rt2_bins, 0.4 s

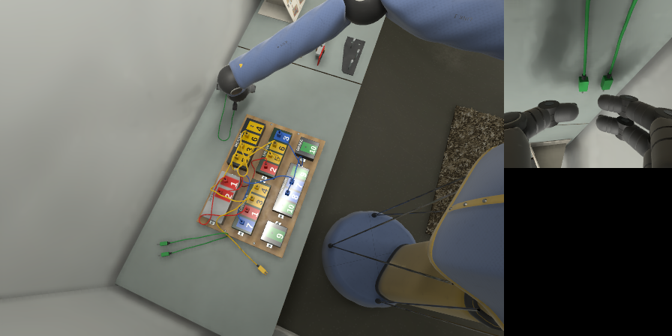R 1002 -82 909, 46 -42 -78, 82 53 20, 23, tips 0 -24 158, 15 22 160, -15 22 160. Base. Camera 444 428 2005, 23 -22 -95, -79 -61 -5

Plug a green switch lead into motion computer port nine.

0 130 129 111 128 128 128 214 128 128 128 128 128 128 128 128 128 128 128 128
